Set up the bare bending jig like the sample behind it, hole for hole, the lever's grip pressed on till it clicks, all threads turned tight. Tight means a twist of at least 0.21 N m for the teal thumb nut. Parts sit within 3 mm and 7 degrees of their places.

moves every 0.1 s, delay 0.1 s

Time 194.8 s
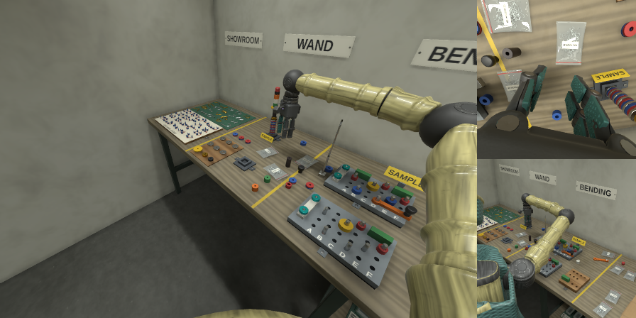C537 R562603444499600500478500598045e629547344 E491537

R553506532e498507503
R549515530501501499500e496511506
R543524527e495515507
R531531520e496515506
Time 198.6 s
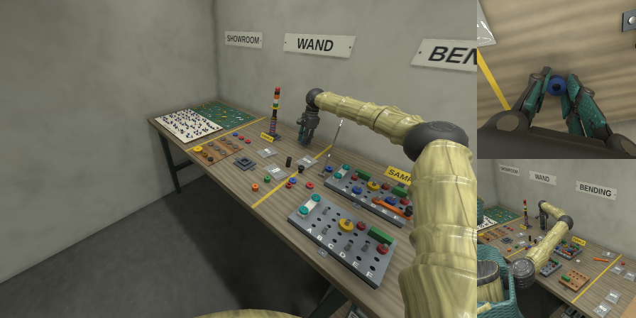C537 R594625463500600500479500598028e628560347 E491537

R487456484
R479460476e512483487
R472468468e515487485
R467480462e515490486
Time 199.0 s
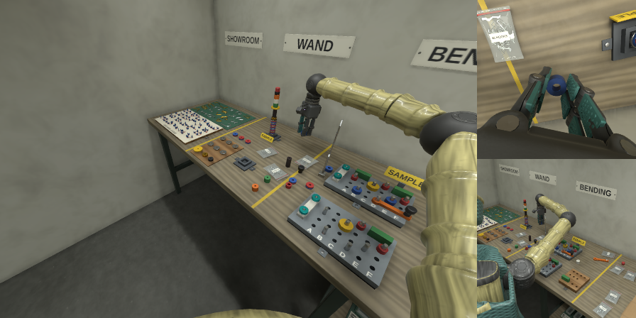C537 R587608455500600501480499598028e632552344 E491537

R465489459e514493487
R463496458e513495488
R463499458e511497490
R463500458e508497492
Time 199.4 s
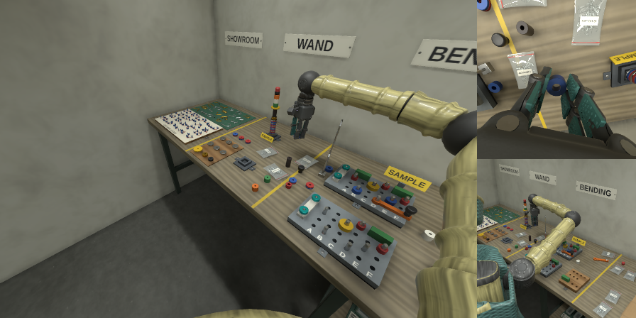C537 R570604434501600501479499598028e639548336 E491537

R463500458e506498494
R463500458e505498495
R463500458e502496497
R463500458e500494498
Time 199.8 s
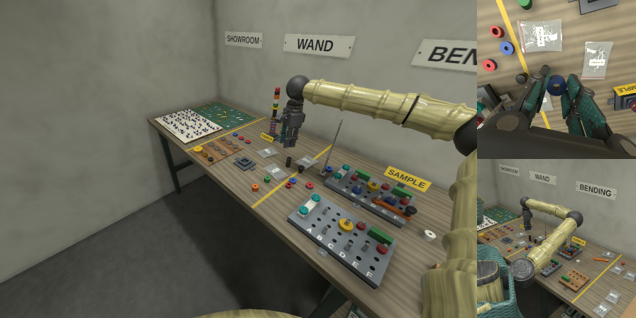C537 R554604416500600501479499598028e642546334 E491537

R462500457e498495500
R463500457e496496502
R463501458e494495504
R463501458e492493505
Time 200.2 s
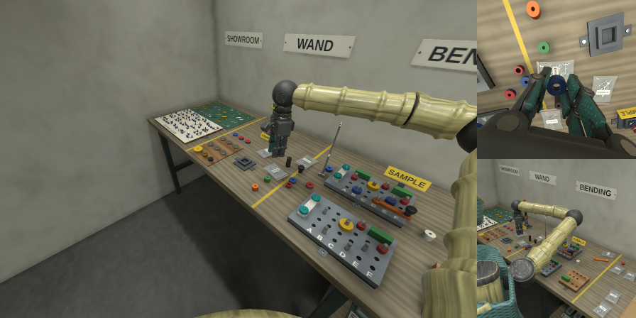C537 R538604398500600501480500598028e640543334 E491537

R463500459e491493506
R466500461e489493507
R469500466e488494508
R476500474
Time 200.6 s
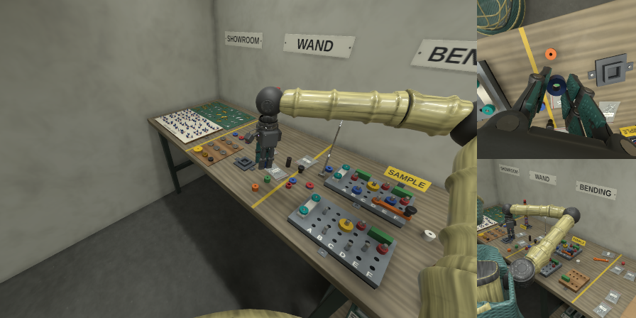C537 R525604383501600501480500598028e637541336 E491537

R483501481
R491501490
hold
hold
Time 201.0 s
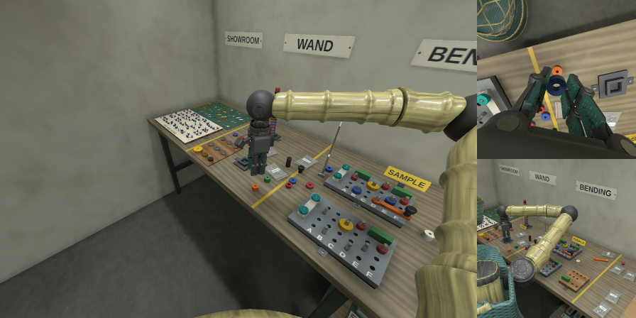C537 R519604376500600500479500598028e633539339 E491537

hold
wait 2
B500500498
B500500490
B500500479
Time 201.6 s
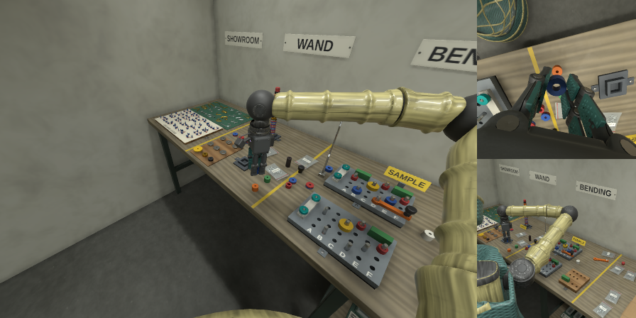C537 R519604376500600500479500598028e634539338 E491537

R501499499 B500500467
B500500457
R501499499 B500500448
B500500441
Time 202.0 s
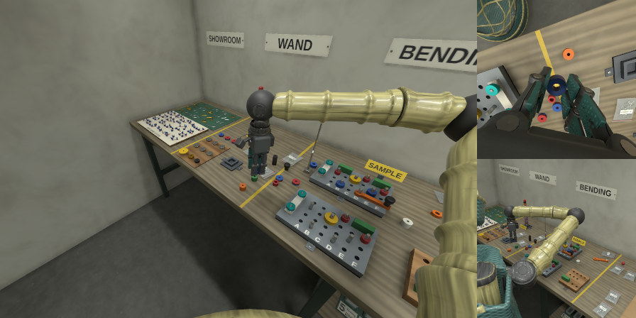C537 R519604376500600500480500598028e636539335 E491537

B500500434
B500500428
R501500500 B500500424
R501500500500501500500 B500500423
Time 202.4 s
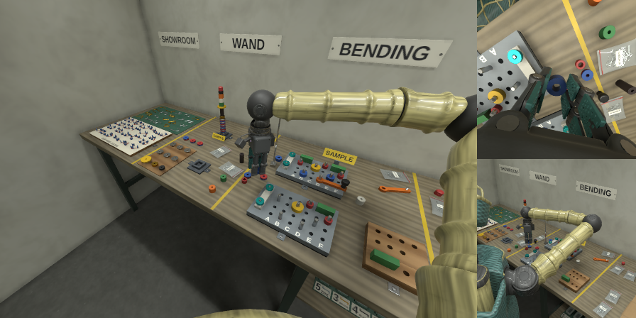C537 R520604376500600500480500598028e637539334 E491537

B500500423
B500500423
R499499499 B500500427
B500500432
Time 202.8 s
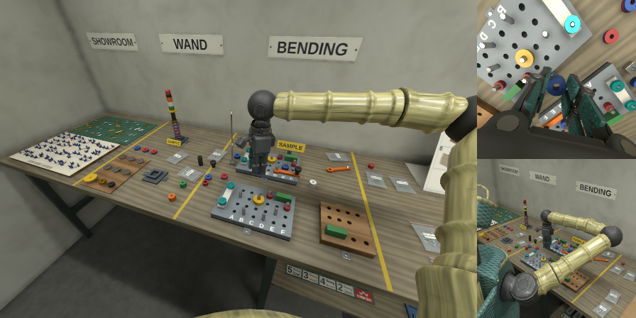C537 R520604376500600500480500598028e637539335 E491537

B500500437
B500500444
B500500454
R498500500 B500500464
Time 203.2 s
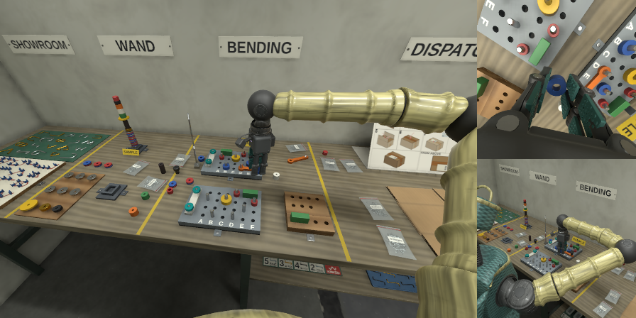C537 R520604376500600500480500598028e635539336 E491537

B500500474
R498500500 B500500485
R498499500500499500500
hold
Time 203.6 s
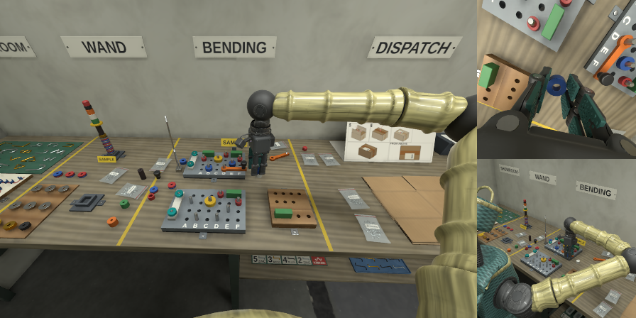C537 R519604376500600500480500598028e633539338 E491537

R499500500
hold
hold
R495493494500499500500
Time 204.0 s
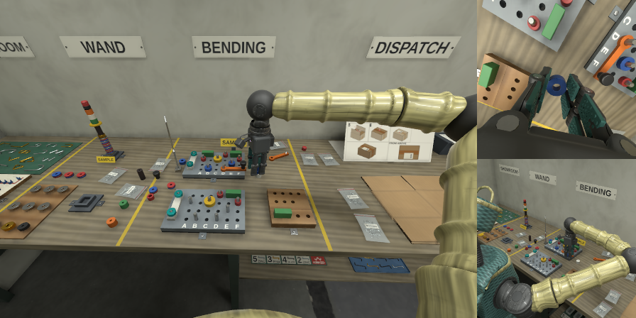C537 R519604376500600500480500598028e633539338 E491537

R488487486500498500500
R479488476500497500500
R471494467500495500500e482490509
R468498463500494500500e477491512
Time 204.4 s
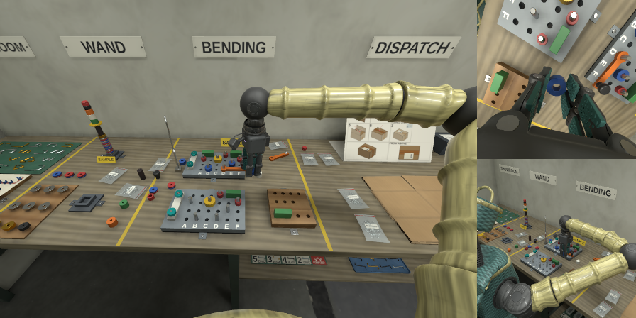C537 R511599366500600500475500597028e628534341 E491537

R467502462500494500500e475491513
R468509462500494500500e473495515
R471517466499494500500
R479524476499496501500
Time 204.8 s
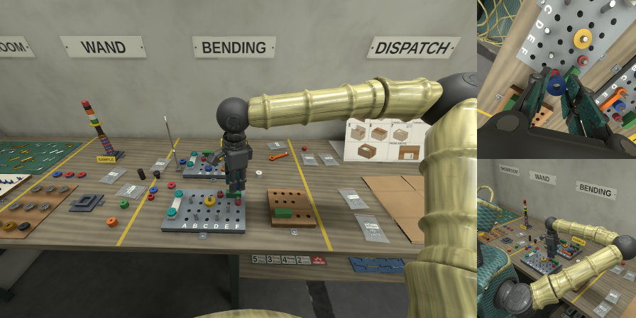C537 R497603350501600500466500594028e616531347 E491537

R487527486
R494522493e493509507
R498516498e497510505
R500508500
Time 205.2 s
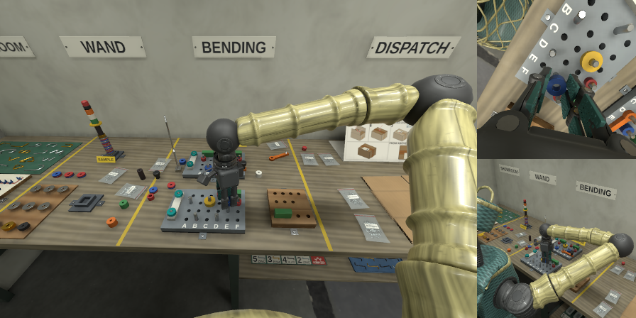C537 R494612346500600500465500594028e612533350 E491537

R500502500
hold
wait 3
R501500500
hold
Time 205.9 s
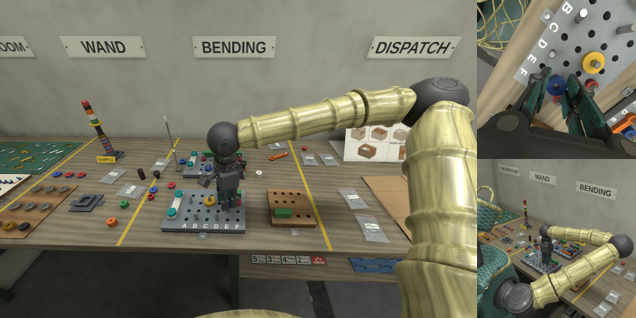C537 R494614346500600500465500594028e612535350 E491537

hold
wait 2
R500501500
R500502499500499499500
R500504499
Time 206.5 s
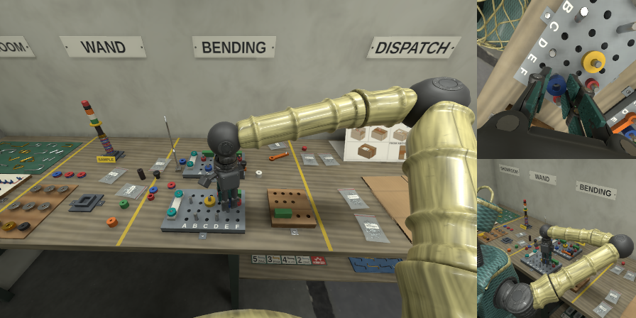C537 R494614346500600500465500594028e612535350 E491537

R499505500
R500505500
R500504500
R500504500
